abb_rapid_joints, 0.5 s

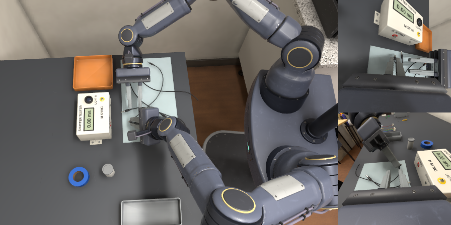R joints 25 69 35 67 8 63 72, 569 -51 61, -13 87 -47, 99 16 1, 22. L joints 12 56 34 106 54 -25 133, 565 6 45, 57 -39 -72, 12 -83 55, 6. Torso joints 508. Camera 471 361 919, -2 -42 -91, -100 -7 5
T_ROB_R: MoveAbsJ [24.8,68.7,35.3,67.0,7.8,63.2,71.9], vmax, fine, tool0;
T_ROB_R: g_MoveTo 21.8;
T_ROB_L: MoveAbsJ [12.0,56.1,33.8,106.0,53.8,-25.2,132.7], vmax, fine, tool0;
T_ROB_L: g_MoveTo 6.1;
Set_torso [508.2];

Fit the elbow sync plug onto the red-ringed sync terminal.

T_ROB_R: MoveAbsJ [25.7,65.4,35.6,66.2,8.5,67.3,73.0], vmax, fine, tool0;
T_ROB_L: MoveAbsJ [6.3,56.7,26.3,96.7,68.2,-19.5,120.1], vmax, fine, tool0;
T_ROB_L: g_MoveTo 0.1;
Set_torso [506.7];
